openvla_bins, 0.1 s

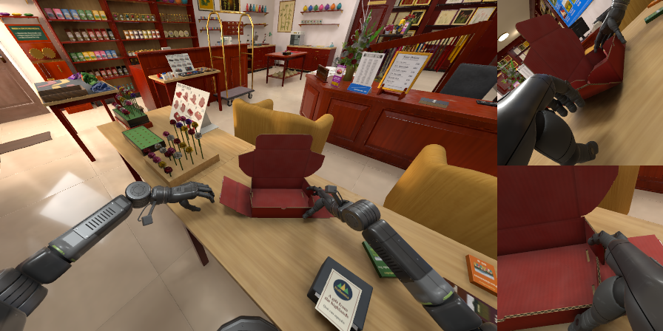R 227 159 672, -62 44 65, 39 -54 74, 96, tips 0 -1 123, 25 129 108, 3 137 106, -13 131 104, -31 125 83. L -171 151 646, 48 55 68, -81 58 11, 52, tips 15 -13 124, 21 -80 125, 4 -80 125, -12 -81 122, -27 -83 109. Base. Head 2 38. Camera 1399, 0 -77 -64

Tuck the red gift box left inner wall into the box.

128 128 128 128 128 128 255 128 128 128 128 128 128 128 128 128 128 128 128 128 128 128 128 128 128 128 128 128 138 128 128 128 128 128 128 128 128 128 128 128 128 128 128 128 128 128 128 128 128
